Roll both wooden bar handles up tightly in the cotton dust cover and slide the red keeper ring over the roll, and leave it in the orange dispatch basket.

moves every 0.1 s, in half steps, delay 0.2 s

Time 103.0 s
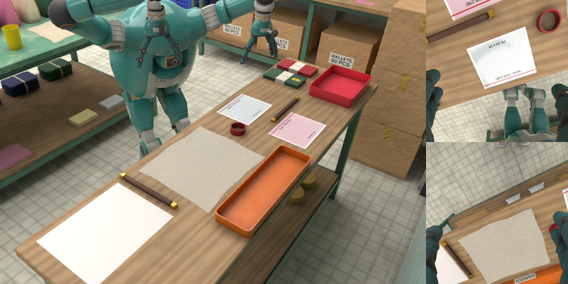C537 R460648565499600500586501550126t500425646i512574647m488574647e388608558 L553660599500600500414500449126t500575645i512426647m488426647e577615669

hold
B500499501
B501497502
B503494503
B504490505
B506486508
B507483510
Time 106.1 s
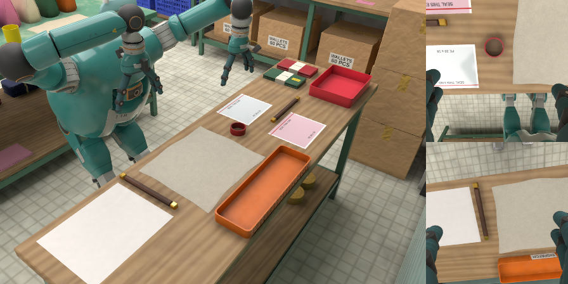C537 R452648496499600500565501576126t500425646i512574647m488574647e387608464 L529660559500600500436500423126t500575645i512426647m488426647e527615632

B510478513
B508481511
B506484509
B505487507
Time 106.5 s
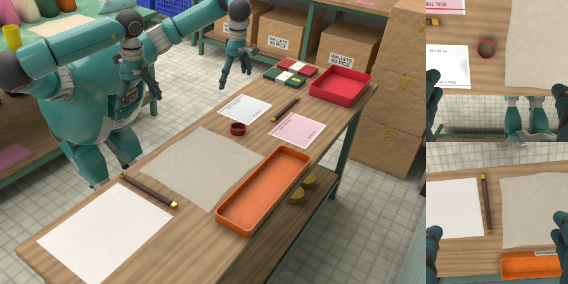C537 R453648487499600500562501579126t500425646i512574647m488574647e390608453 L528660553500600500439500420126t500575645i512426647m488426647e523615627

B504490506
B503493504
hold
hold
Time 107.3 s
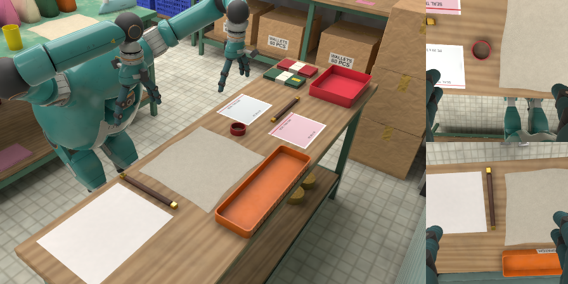C537 R454648483499600499560501580126t500425646i512574647m488574647e391608448 L526660551500600500441500419126t500575645i512426647m488426647e521615624

R484500478t500509500i500491500m500491500 L482508476498500498500t500491500i500509500m500509500
R466500455t500512500i500488500m500488500 L464514452496500496500t500488500i500512500m500512500
R449500429t500511500i500489500m500489500 L448522431495500493500t500489500i500511500m500511500
R438500416t500508499i500490499m500490499 L438526416495500491500t500492500i500511500m500511500e497482429
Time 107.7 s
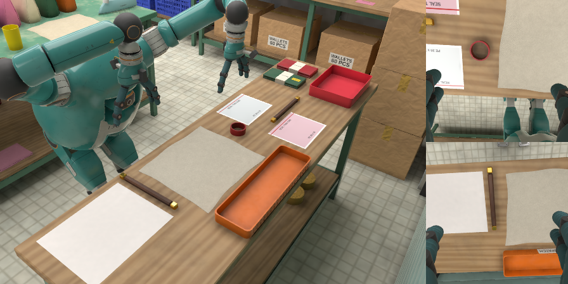C537 R451648480499600499560501580121t500430646i512568647m488568647e386611446 L524661547501600499441500419121t500570646i512431647m488431647e521614620

R434500411t500507500i500489500m500489500 L433530409495500491500t500493500i500511500m500511500
R433500409t500506500i500489500m500489500 L433530409493500491500t500494500i500511500m500511500
R435502407t500506500i500488500m500488500 L433530409493500491500t500494500i500511500m500511500
R436500411498500500500t500507500i500489500m500489500 L434528413493500493500t500494500i500511500m500511500e478490411
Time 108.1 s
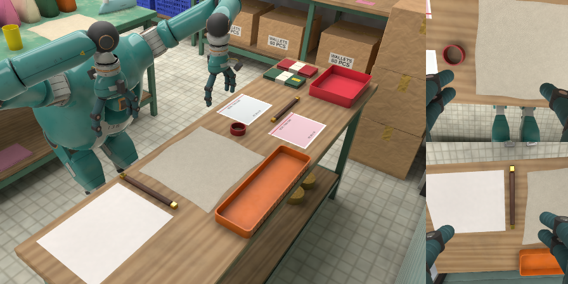C537 R438648462499600500560500580096t500442646i512554647m488554647e369618443 L511667529507600496441501419096t500559646i512445647m488445647e520611603

R445500424t500508500i500489500m500489500 L443524424493500493500t500493500i500511500m500511500e475490423
R454500437t500508500i500488500m500488500 L454518439493500493500t500492500i500511500m500511500e478494438
R459500444t500509500i500488500m500488500e465504511 L461518446494500495500t500491500i500512500m500512500e477498444
R463500448t500509500i500488500m500488500e467498513 L461518446494500495500t500491500i500512500m500512500
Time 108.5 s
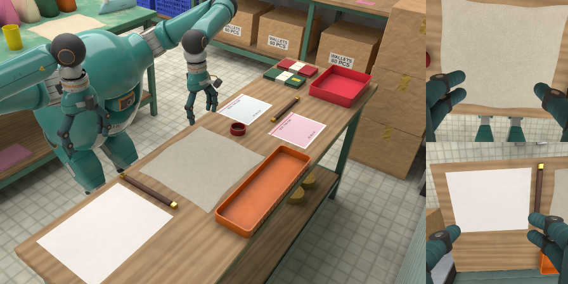C537 R425648444500600500560500580075t500450646i512541647m488541647e357624444 L498673511514599491441501419076t500551646i512458647m488458647e515609585

R474500461t500509500i500490500m500490500e479500508 L459518446495500493500t500491500i500511500m500511500
Rt500510500i500495500m500495500e492500503 L459516446495500493500t500491500i500506500m500506500
Rt500512500i500496500m500496500 L468516457t500489500i500504500m500504500
Rt500512500 L484508476t500488500
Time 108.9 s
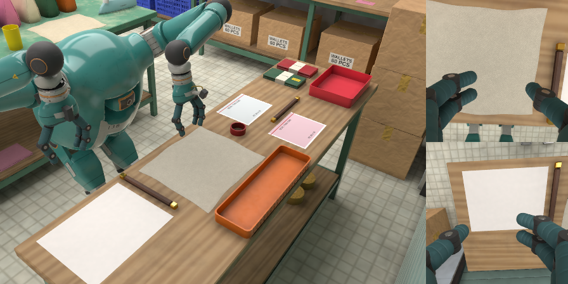C537 R418648435500600500560500580054t500459646i512529647m488529647e353624445 L490676501517598488441500419055t500542646i512470647m488470647e510609576

Rt500507498i500492498m500492498 Lt500493498i500507498m500507498
R500500500t500503500i500499500m500499500 Lt500497500i500501500m500501500
Rt500502500 Lt500498500
hold
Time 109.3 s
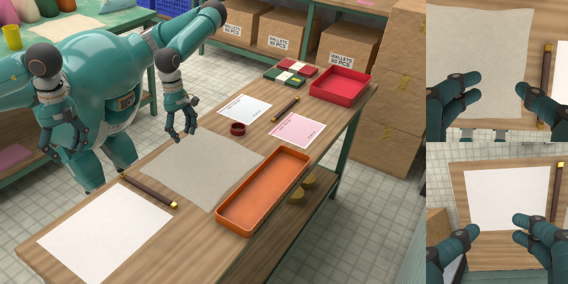C537 R418648435499600500560501580034t500472645i512523646m488523646e353624445 L486678495519597487441500419036t500529645i512476646m488476646e507610569

L498500498t500498500
L482506478498502496500i500499500m500499500
L464516452495502493500
L445524426495500491500
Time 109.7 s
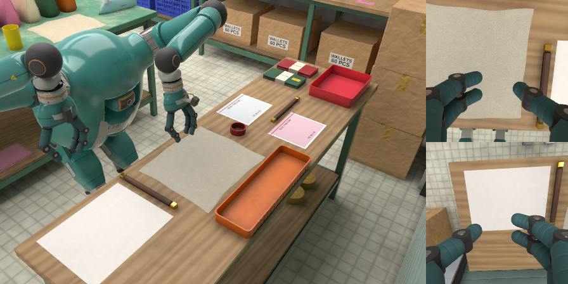C537 R418648435499600500560501580035t500474646i512525647m488525647e353624445 L485678493519597486441500419036t500528646i512475647m488475647e506610567

L434530413495500491500
L434530413493500491500
L443526424491500491500
L457518442493500491500
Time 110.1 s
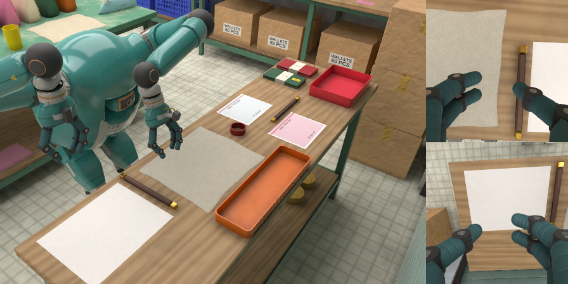C537 R418648435499600500560501580035t500474646i512525647m488525647e353624445 L472684476526595482441501420036t500527646i512474647m488474647e493615551

L468514459493500493500
L482508478
hold
hold
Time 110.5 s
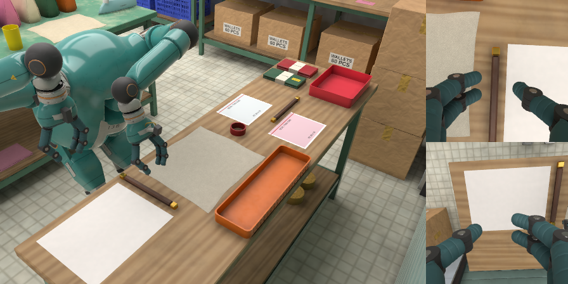C537 R418648435499600500560501580035t500474646i512525647m488525647e353624445 L465687466530593478441500419036t500527646i512474647m488474647e483618543

hold
L491522509511500513500t500499500i500501500m500501500
L482548520521500528500
L477574526525500535500
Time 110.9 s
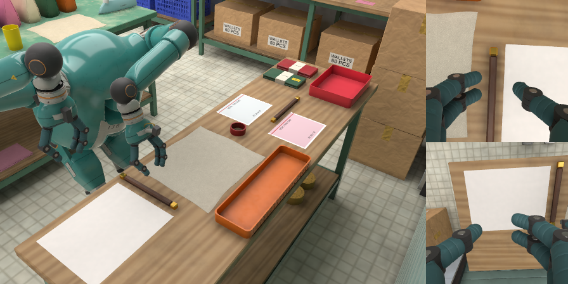C537 R418648435499600500560501580035t500474646i512525647m488525647e353624445 L464689467527594480441500419036t500527646i512474647m488474647e484620543

L479590528525500535500
L484590521519502528500e517564488
L491580511512502517500
L496562504505500507500
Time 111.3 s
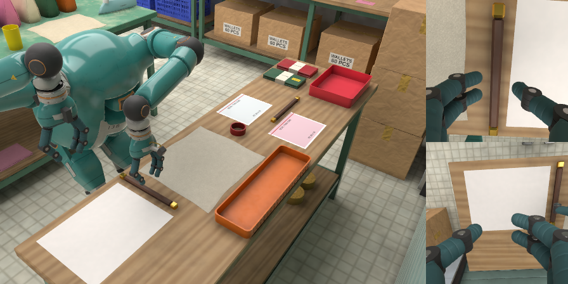C537 R418648435499600500560501580035t500474646i512525647m488525647e353624445 L459707473503600497440500420034t500527646i512475647m488475647e489633540

L498546502t500495500i500505500m500505500
L500522500t500491500i500508500m500508500
Lt500491497i500507498m500507498
L500500500t500497500i500503500m500503500
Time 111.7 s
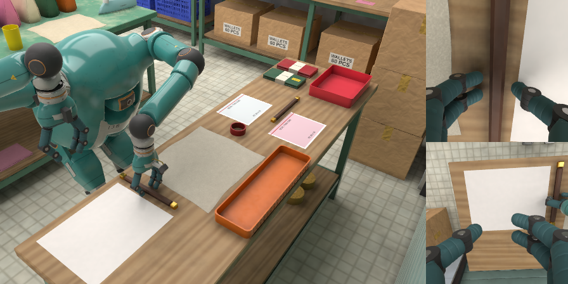C537 R418648435499600500560501580035t500474646i512525647m488525647e353624445 L458717473500600500440500420027t500523646i512478647m488478647e489640539

L500500500t500497500i500503500m500503500
Lt500488496i500509497m500509497
Lt500498500i500503500m500503500
Lt500494498i500505498m500505498
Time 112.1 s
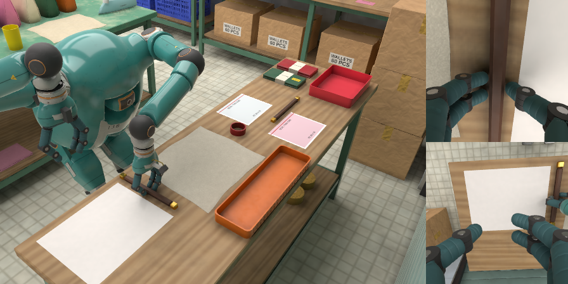C537 R418648435499600500560501580035t500474646i512525647m488525647e353624445 L458717473501600500440500420015t500516645i512484646m488484646e489640539

Lt500484493i500514495m500513495
Lt500473485i500522490m500521490
Lt500475486i500520491m500520491
Lt500476488m500520492
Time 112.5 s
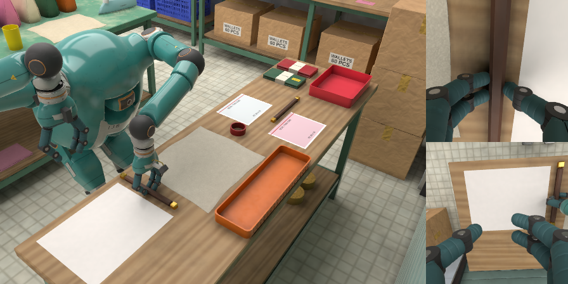C537 R418648435499600500560501580035t500474646i512525647m488525647e353624445 L458717473501600500440500420012t500514644i512485646m488485646e489640539

Lt500477488i500520492
hold
Lm500519492
L500494500t500478489i500519492
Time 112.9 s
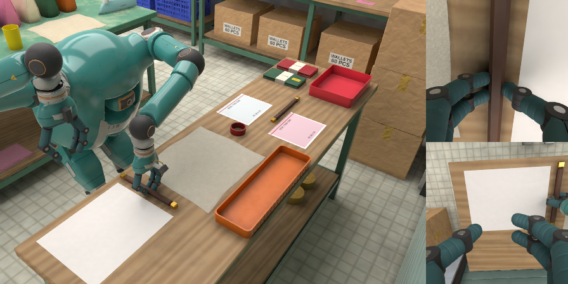C537 R418648435499600500560501580035t500474646i512525647m488525647e353624445 L458717473501600500440500420012t500514644i512485646m488485646e489640539

L500468500t500479490m500518492
L502436502i500518492
L513410513t500480490
L527406533i500517493m500517493
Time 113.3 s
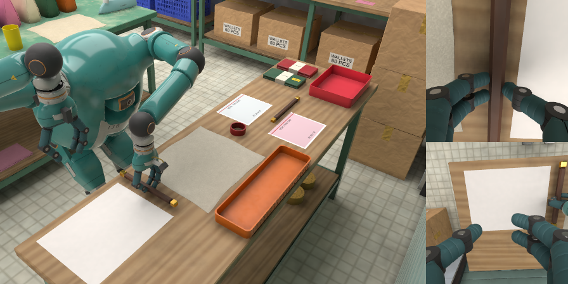C537 R418648435499600500560501580035t500474646i512525647m488525647e353624445 L459710473501600499441500420012t500514644i512485646m488485646e490636540

L551432557t500480491
L569466577
L578486586502492500500t500481491e575472580
L578494588504484498500e564474581
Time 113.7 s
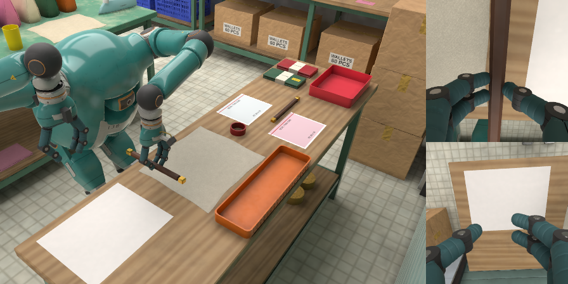C537 R418648435499600500560501580035t500474646i512525647m488525647e353624445 L466696482501600499441500420012t500514644i512485646m488485646e497627547

L578496588506476497500i500516493m500516493
L578498586507472495500
L578498588507470495500t500482492m500515494
L578498588507470495500i500515494
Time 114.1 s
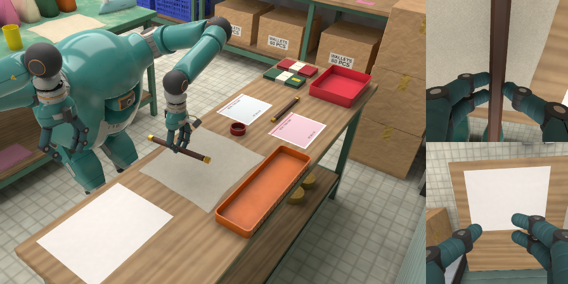C537 R418648435499600500560501580035t500474646i512525647m488525647e353624445 L486695504503600502455503411012t500514644i512485646m488485646e514621569

L578498588507468493500e528484583
L578498586507468493500
L578496586505466490500
L578496588505464490500
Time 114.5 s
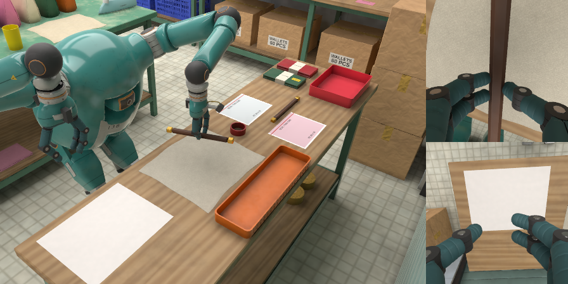C537 R418648435499600500560501580035t500474646i512525647m488525647e353624445 L503694523506600507477508403012t500514644i512485646m488485646e521619588

L578496588505464490500e510496583
L578498586505464490500e506500581
L578496586505464490500e502502579
L578498586505464488500e499504576
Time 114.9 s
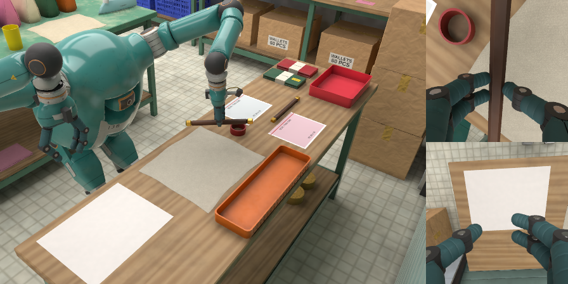C537 R418648435499600500560501580035t500474646i512525647m488525647e353624445 L520694542510599512504512401012t500515644i512485646m488485646e524619607

L578496586503464488500
L578496586503464488500
L578496586503464486500
L578498586503466486500
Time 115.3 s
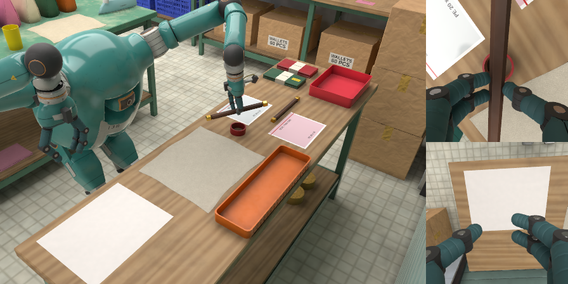C537 R418648435499600500560501580035t500474646i512525647m488525647e353624445 L537693561514597518532513406012t500514644i512485646m488485646e524621624

L578498588503466486500e486512559
L578498588501466486500e485510553
L576496584501468486500t500483492m500514494e485512549
L572498581501470488500e488514541
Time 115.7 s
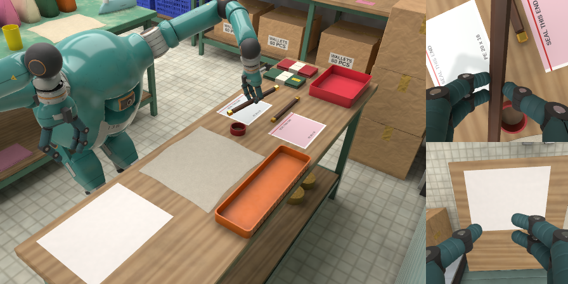C537 R418648435499600500560501580035t500474646i512525647m488525647e353624445 L554692581518596524556510418012t500514644i512485646m488485646e521624637

L563498570501472488500
L553498557501472486500
L538498542499474486500
L525498529499478488500
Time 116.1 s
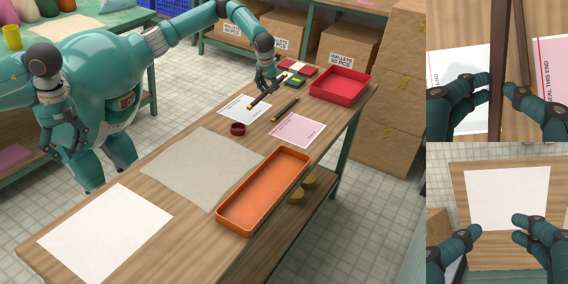C537 R418648435499600500560501580035t500474646i512525647m488525647e353624445 L568692596521594528574504432012t500515644i512485646m488485646e519627644

L515498513501488494500
L504500504500496498500
L500500498
hold
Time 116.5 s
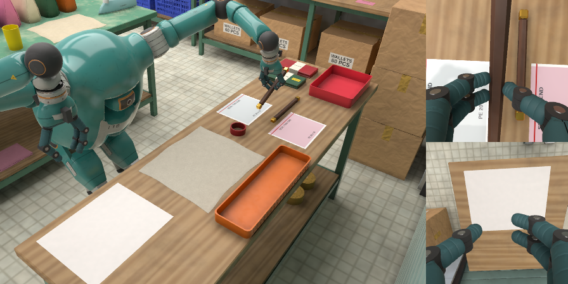C537 R418648435499600500560501580035t500474646i512525647m488525647e353624445 L572692601522593530580500440012t500515644i512485646m488485646e518628645

B500501500
B499505500
B498512500
B496520501
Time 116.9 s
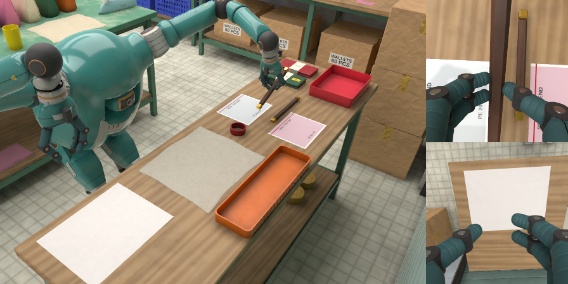C537 R418649435499600500560500580035t500474646i512525647m488525647e353624446 L572692601523593530580500440012t500515644i512485646m488485646e519628646

B495527501
B495529501
L500500502 B496528501
B496524501
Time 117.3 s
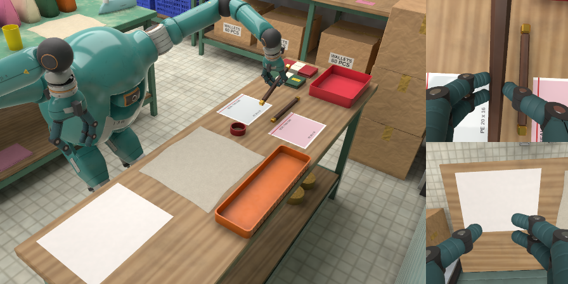C537 R424648445499600500560501580035t500474646i512525647m488525647e358624455 L576692611523593530580500441012t500515644i512485646m488485646e523628656

B497517501
B498508500
hold
hold
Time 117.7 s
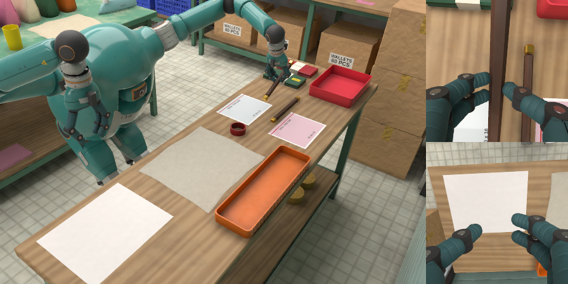C537 R428648453499600499560501580035t500474646i512525647m488525647e362624462 L580692619522593530581500441012t500515644i512485646m488485646e527628663

hold
hold
hold
hold
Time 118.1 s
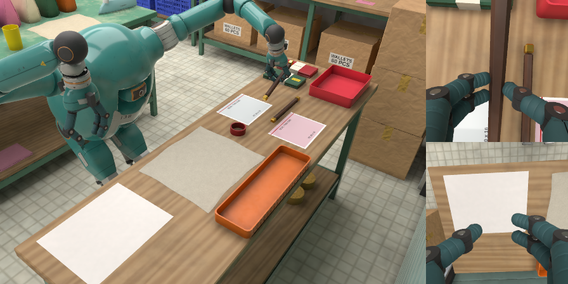C537 R427648452499600500560501580035t500474646i512525647m488525647e362624462 L580692618522593530580500441012t500515644i512485646m488485646e526628663

L501518486487500511500
L505542474472500521500
L507564467465502527500
L508574461465502527500
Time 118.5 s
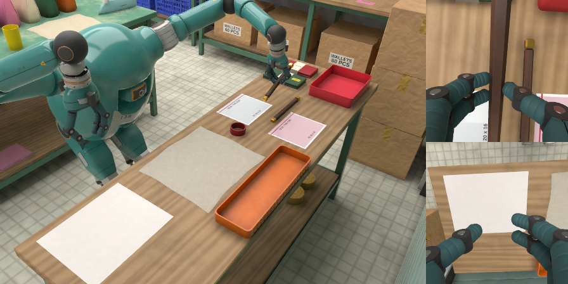C537 R427648452499600500560501580035t500474646i512525647m488525647e362624462 L580696615515597521580500441012t500515644i512485646m488485646e527629663

L505574466472500519500
L504566478483500510500
L501552490491500505500
L500538498t500487494i500512495m500511496
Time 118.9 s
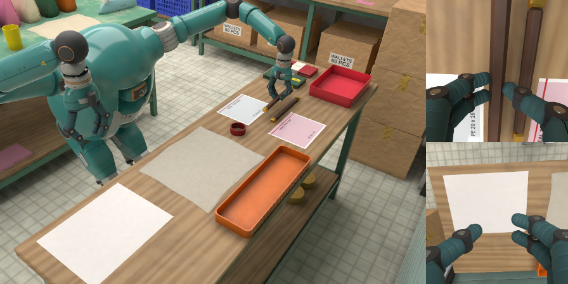C537 R427648452499600500560501580035t500474646i512525647m488525647e362624462 L581712608501600501580500440012t500515644i512485646m488485646e530633659

L498520500t500495499i500504499m500504499
Lt500501500i500499500m500499500
Lt500502500i500498500m500498500
Lt500502499i500498500m500498500
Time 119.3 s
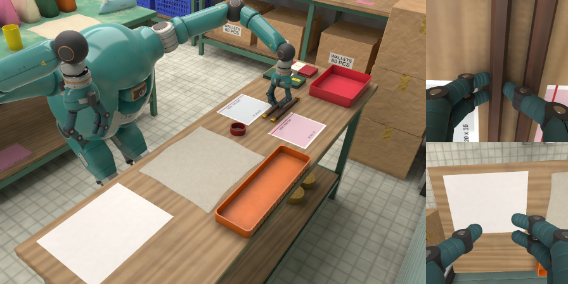C537 R427648452499600500560501580035t500474646i512525647m488525647e362624462 L581717608500600500580500440014t500516645i512484646m488484646e531635658

hold
Li500499500m500499500
hold
Lt500501501i500499500m500499500
Lt500502501i500499500m500499500
Li500499500m500499500
L500498500i500499500m500499500
L500484500
L500468500t500505500i500495500m500495500
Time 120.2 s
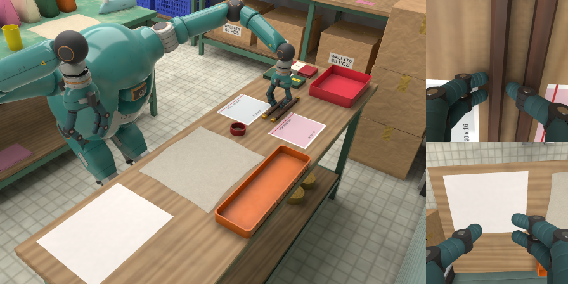C537 R427648452499600500560501580035t500474646i512525647m488525647e362624462 L581717608500600500580500440021t500519645i512481646m488481646e531635658

L500464500t500514500i500487500m500487500
L502470500t500521500i500479500m500479500e496486500
L509480495t500520500i500480500m500480500
L515490487i500486500m500486500
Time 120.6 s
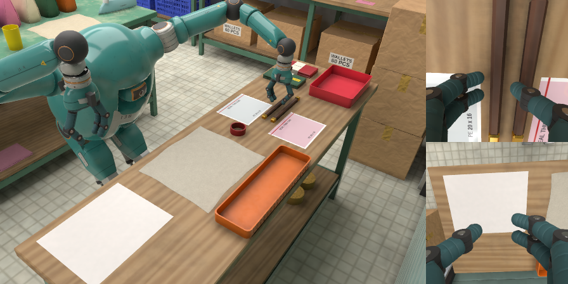C537 R427648452499600500560501580035t500474646i512525647m488525647e362624462 L581710608500600500580500440043t500531645i512471647m488471646e530633659

L519500486
L517504486
L511512493
L504518496
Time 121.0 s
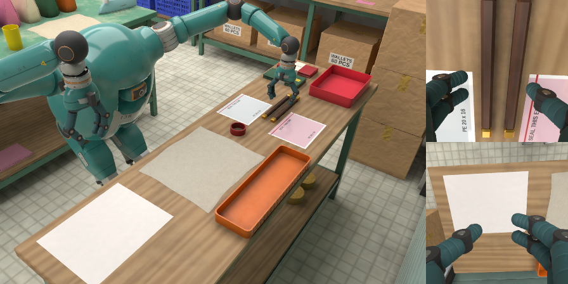C537 R427648452499600500560501580035t500474646i512525647m488525647e362624462 L584709605500600500580500440069t500544645i512457647m488457646e532632655

L500528500
L500532500
L500528500
L500518500t500495500i500504500m500504500
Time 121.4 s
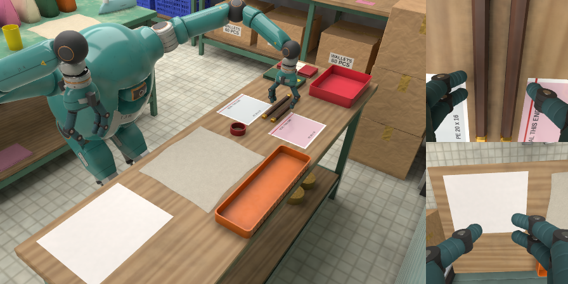C537 R427648452499600500560501580035t500474646i512525647m488525647e362624462 L585715604500600500580500440070t500544645i512457647m488457646e533634654

L502508500t500488500i500512500m500512500
L502502498t500488500i500512500m500512500
L504500496t500488500i500512500m500512500
L504500496t500502500i500512500m500512500
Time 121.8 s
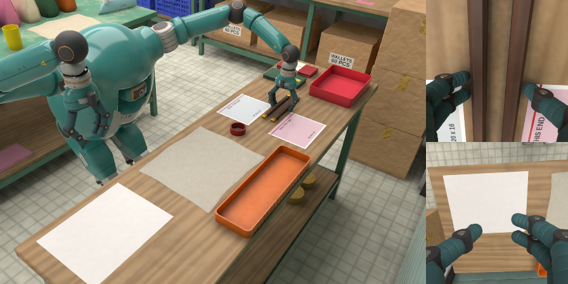C537 R427648452499600500560501580035t500474646i512525647m488525647e362624462 L585717604500600500580500440053t500535645i512465647m488465647e533635653

L504500496t500497500i500503500m500503500
L504500496t500485496i500510497m500510497
L504500496t500471490i500517494m500517494
Lt500466485i500524491m500524491
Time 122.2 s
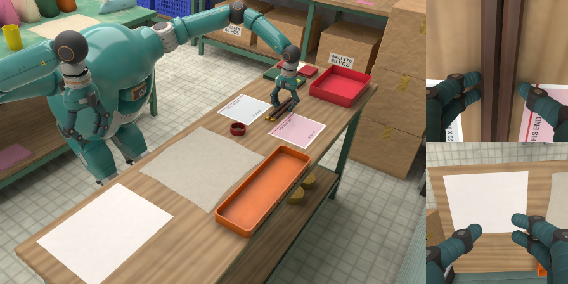C537 R427648452499600500560501580035t500474646i512525647m488525647e362624462 L586717604500600500580500440038t500529645i512474646m488474646e534635652

L504498498t500472487i500523492
L504498496t500471487i500525491m500525491
hold
hold
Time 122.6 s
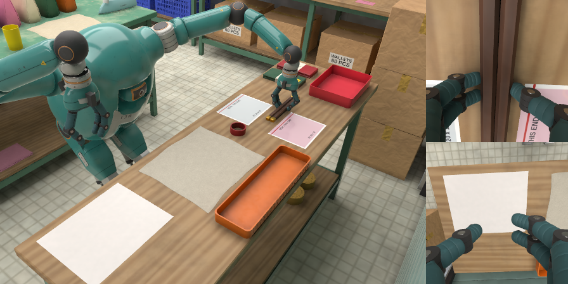C537 R427648452499600500560501580035t500474646i512525647m488525647e362624462 L587717603500600500580500440030t500523643i512475645m488476645e534635651

hold
hold
hold
hold
hold
Li500525491
hold
hold
hold
hold
L500500500
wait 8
Lt500472488
hold
hold
Lt500471487
hold
